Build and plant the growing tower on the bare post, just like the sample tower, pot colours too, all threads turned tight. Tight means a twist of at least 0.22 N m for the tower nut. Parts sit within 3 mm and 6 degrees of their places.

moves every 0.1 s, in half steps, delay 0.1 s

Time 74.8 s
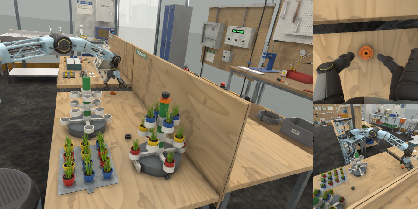C522 R417648690494598520596500528066t500454676i530623658m500544678r470625657e351549590

R502502499
hold
R500500500
hold
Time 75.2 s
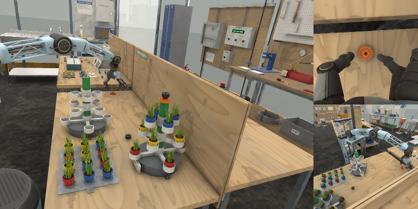C522 R417649690494598520596500528066t500454676i530624657m500544678r470625657e351549590

hold
hold
R500510500
R500522500t500502500m500499500
R500532500t500505500m500495500
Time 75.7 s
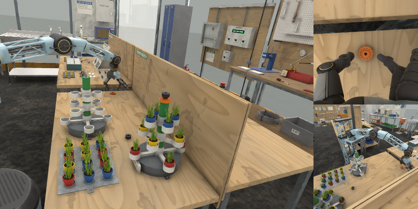C522 R417650690494598520596500528066t500454676i530624657m500544678r470625657e351551590

R500532500t500506500m500494500
R500526500t500509500m500491500
R500518500t500510500m500490500
R500508500t500502500i500499501m500496500r500499501
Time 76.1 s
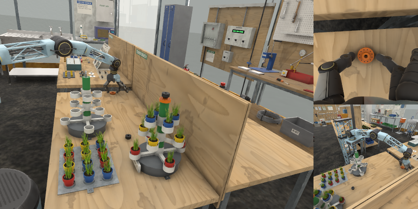C522 R417656690494598520596500528056t500459676i530624657m500538678r470625657e351554591

Rt500500501i500501500m500500501r500501500
Rt500502500i500500501m500497500r500499501
Rt500506499i500496503m500492498r500496504
Rt500509498i500492506m500487497r500492507
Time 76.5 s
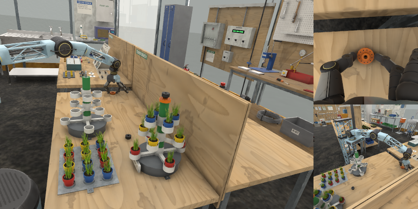C522 R417657690494598520596500528048t500463676i530624658m500535678r470624658e351555591

Rt500508498i500492506r500491507
R500498500t500509498i500492506r500491507
R499480498i500492506m500489497r500492506
R498458492i500492505r500492505
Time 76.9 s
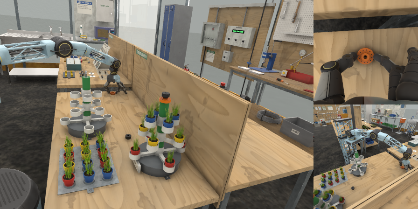C522 R417657690494598520596500528045t500464676i530616664m500533678r470615665e351555591

R500434473t500508499i500492505m500489498r500493505e505424475
R500424453t500497501i500512491m500506502r500514489e507400462
R499422433500498500500i500516488m500508503e507386449
R495440439
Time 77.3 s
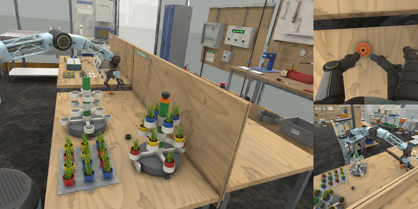C522 R417645685495598520596500528027t500472674i530610668m500523676r470610669e352540586

R499470467
R501494493
hold
hold
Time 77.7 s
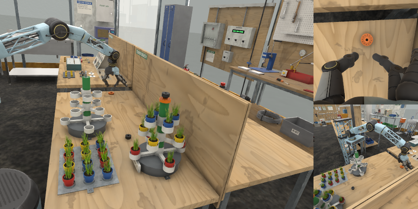C522 R416637677494598520596500529039t500467675i530624657m500530678r470624658e352527580

R497504511497506499500t500499501m500502500
R493512522496516500500t500495501m500505500
R492514527491534500500t500492500m500508500
R494512523487550498500t500490500m500510500
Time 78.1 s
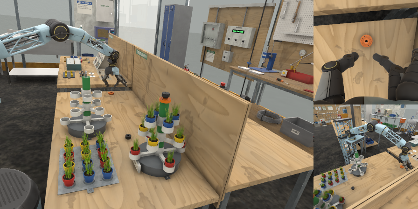C522 R416638679495598519597500524042t500466676i530624657m500532678r470624657e351530582

R495510525483562498500t500490500m500510500
R493514526480568501500
R495516525484562504500
R496514522486552503500
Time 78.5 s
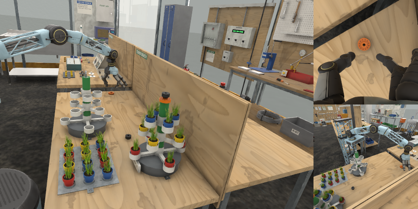C522 R415641685501600507597501475064t500455676i530624657m500543678r470624657e343544595

R496516518490536503500
R494526519495522503500
R498528513496510502500
R498524505
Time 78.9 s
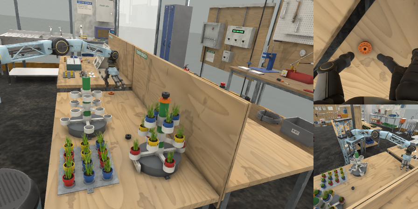C522 R414645688500600501588500453066t500455676i530624657m500544678r470624657e343558598

R500516500500500500500
R499506498
R500504500
hold
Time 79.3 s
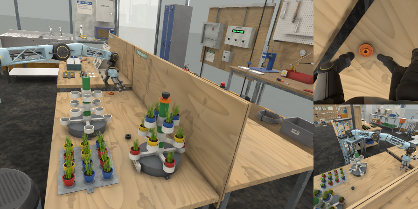C522 R414648689500600500588500452066t500454676i530624657m500544678r470624657e343563599

hold
hold
R502510499
R503522501t500502500m500498500
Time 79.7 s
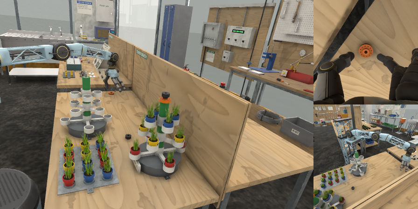C522 R414649689500600500588500452066t500454676i530624657m500544678r470624657e343564599

R501532502t500501500m500499500
R501532502t500504499i500498502m500495499r500499501
R500526500t500501500i500501500m500499500r500500499
R500518500t500504500m500496500
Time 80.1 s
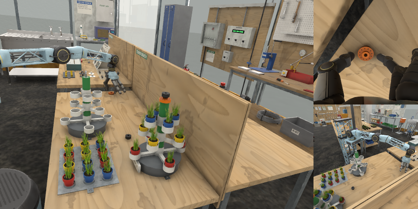C522 R414654689500600500588500452063t500456676i530624657m500542678r470624657e343570599

R500508500t500507500m500494500
R500504500t500510500m500490500
Rt500502500i500499501m500497500r500504496
Rt500505499i500497503m500492499r500503498
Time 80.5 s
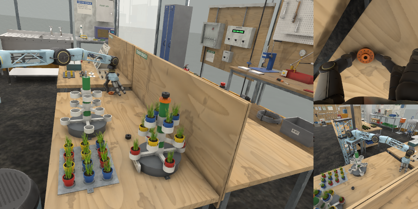C522 R414657689500600500588500452049t500463676i530625656m500535678r470619662e344572599

Rt500508498i500492507m500488497r500498501
Ri500491507r500494504
R500496500t500508499i500491507m500489498r500492506
R499478498i500492506r500492506
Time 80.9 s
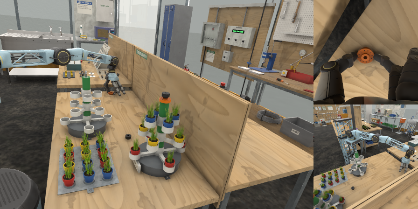C522 R414657689500600500588500452044t500464675i530619662m500532677r470617663e344572599

R499458494i500492505r500492505
R500446482i500492505r500492505
R500448470t500508498i500492505r500492505
R498448462i500492505r500492505
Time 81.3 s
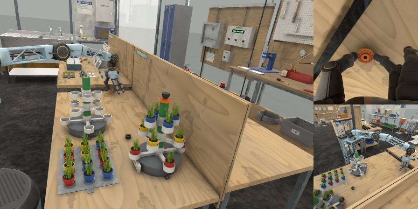C522 R414650688500600500588500452044t500465676i530609669m500532678r470607670e343561599

R498446454500498500500i500492505r500493504
R499444442500496500500
R499440433500494500500
R499438424500490500500
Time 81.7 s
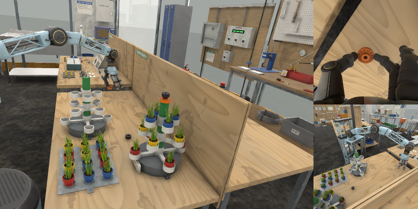C522 R414638676500600501589500454044t500465676i530600675m500532678r470599675e341530591

R500436414498486501500r500498501
R499432403498482501500
R499428394498476501500
R500428387498472501500
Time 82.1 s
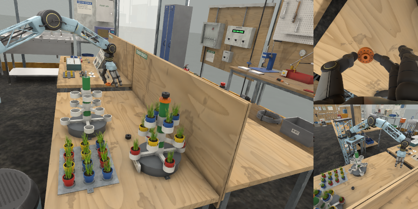C522 R413624657500600501593500464044t500465676i530599675m500532678r470598675e338507578

R499430386498470501500
R499430386498468501500
R498430384498466501500
R501432385498464501500
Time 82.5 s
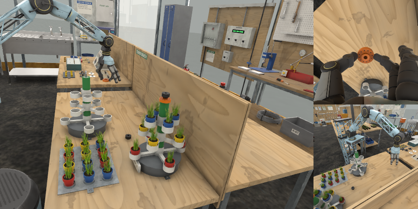C522 R413609633500600501599500486044t500465676i530599675m500532678r470597676e335487561

R501434385498462501500
R501434385498462501500
R500436383498462501500
R500436383498462501500
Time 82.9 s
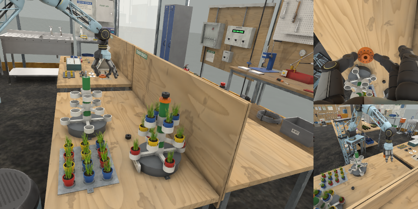C522 R413595609501600501599499514044t500465676i530599675m500532678r470597676e329473542

R501436385498462501500
R501436385498462501500
R502438382498464501500
R499440381498464501500
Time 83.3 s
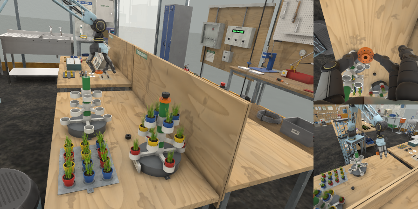C522 R412582584501600501591499541044t500465676i530599675m500532678r470597676e321464526

R499440381498466501500
R501442380498468501500
R501444377498472501500
R501448376498476501500
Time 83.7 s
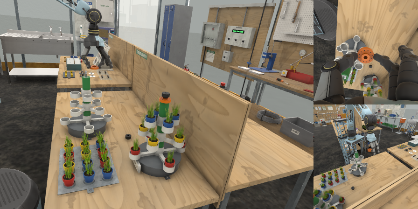C522 R412571562501600501580499560044t500465676i530599675m500532678r470597676e314458516

R499456377498480501500
R499470386498486501500
R500490405
R500508430
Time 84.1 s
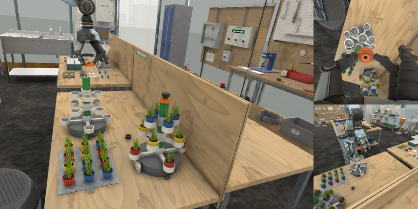C522 R412562533500600501569499572044t500465676i530599675m500532678r470597676e305454506

R500520462498500501500
R499522485
R500516496
hold
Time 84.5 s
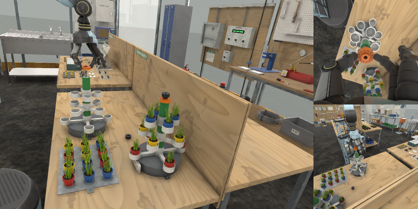C522 R411565526500600501569500572044t500465676i530599675m500532678r470597676e306454505

hold
hold
hold
R499502503
R499504503498500501500
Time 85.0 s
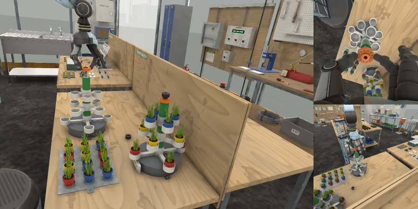C522 R411566526500600500569500572044t500465676i530599675m500532678r470597676e306454505

R499508503
R499510503
R500510500
R500510500
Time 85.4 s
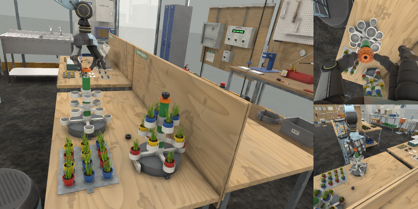C522 R411568526500600500569501572044t500465676i530599675m500532678r470597676e307455506

hold
hold
hold
R500512500
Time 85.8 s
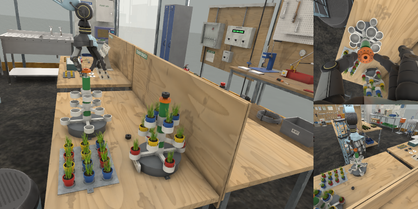C522 R411569526500600500569501572044t500465676i530599675m500532678r470597676e307455506

R500526500
R500530500
R500526500
R499518498
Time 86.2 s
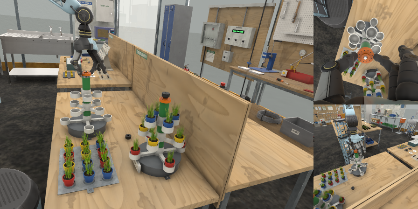C522 R411574526499600500569501572044t500465676i530599675m500532678r470597676e309456506

R500512500t500505499m500492498
R500506500t500502500m500497500
Rt500499500m500501500
R500502500
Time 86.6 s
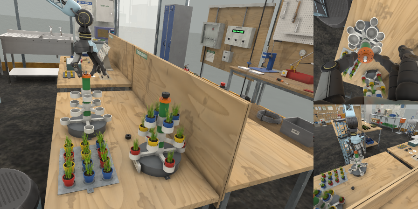C522 R411576526500600500569501572046t500464676i530599675m500533678r470597676e310456506

Rt500499500m500501500
Rt500499500m500501500
Rt500497500m500503500
Rt500492500i500508495m500507500r500509495
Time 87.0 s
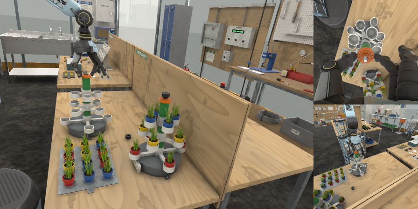C522 R411576526499600500569501572048t500463676i530599675m500534678r470597676e310456506

Rt500490500i500514491m500509500r500516490
Rt500492500i500519487r500520487
Rt500496500i500516489r500516489
Ri500513490m500502500r500513490
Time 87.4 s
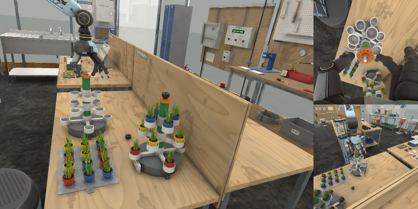C522 R411576526500600500569501572065t500455676i530614666m500543678r470614666e310456506

R499494498
R499478498i500503497r500505496
R504466495i500504496
R517470485r500501499
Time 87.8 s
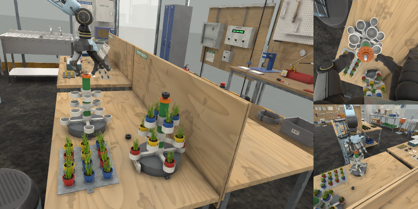C522 R412572526500600500569501572066t500454676i530621661m500543678r470625657e308455506

R534488471500498500500e522508486
R554516461500494500500
R571540459500490500500t500503500i500504497m500497500r500502498
R581566465500484500500t500505500m500495500
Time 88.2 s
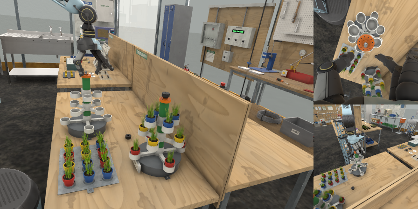C522 R422574518499600500566501575065t500454676i530622660m500543678r470621660e318459504

R584584472500478500500
R583594477501474497500t500505500m500495500
R580596485501474497500t500505500m500495500
R578596489501472497500t500503499i500499501m500496499r500503498
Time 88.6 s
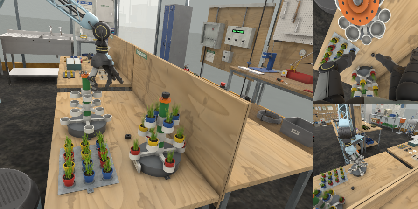C522 R440593513499600500552501585054t500460676i530625657m500537678r470621660e338470502

R580598490501472497500t500501500i500500499m500499500r500503497
R578600489499472498500t500501500i500500499m500499500
R576600490501474497500t500503500i500498501m500495500r500499500
R575602492501476497500t500502500i500501499m500499500r500501499
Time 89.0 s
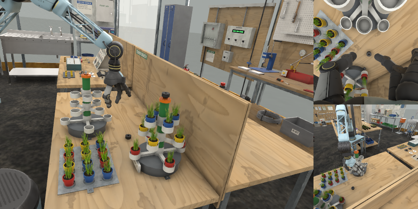C522 R454611511499600500536501593051t500461676i530624657m500536678r470624658e353482500

R574602491501480497500t500501500i500500501
R571604494500484496500i500501500
R563598494500490496500
R550588496
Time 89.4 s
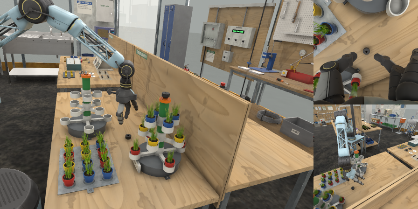C522 R469633509499600500523500597048t500463676i530625657m500534678r470625657e370501498

R533570499499498498500
R516548501
R504526500
R498514501
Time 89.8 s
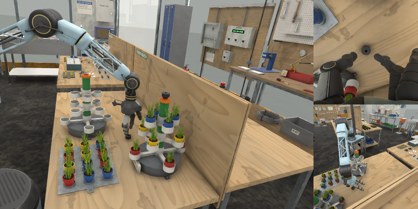C522 R476647509499600500522500598049t500463676i530624657m500535678r470625657e379515498

R498508501
hold
hold
hold
R501512502
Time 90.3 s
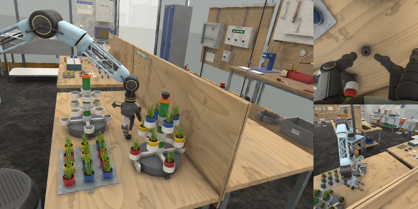C522 R475648509500600500522500598049t500463676i530624657m500535678r470625657e379516498

R501524502t500501500m500499500
R501534502t500505500m500496500
R500534500t500506500m500494500
R498530501t500509500m500491500
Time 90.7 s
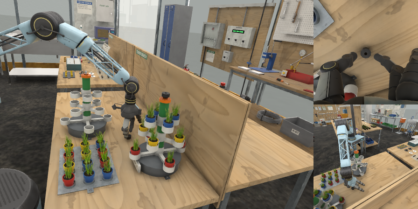C522 R476652509500600500522500598047t500464676i530624657m500534678r470625657e380518499

R500520500t500510500m500490500
R498510501t500502499m500497499r500499501
Rt500504499i500496503m500493498r500494505
Rt500506498i500493506m500489496r500493506
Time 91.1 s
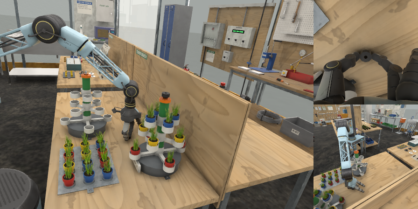C522 R476656509500600500522500598033t500471676i530624657m500527678r470625657e381521499

R500502500i500493506r500492506
Rt500507498i500492506m500489497r500492506
Ri500492506r500492506
R500498500i500492506r500492505
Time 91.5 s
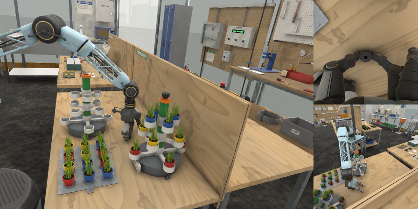C522 R476657509500600500522500598031t500471675i530617664m500526677r470616664e382521499

R498480501i500492505r500492505
R495456503i500492505r500492505
R485428510i500493504r500492505
R473410518500498500500i500493504r500492505
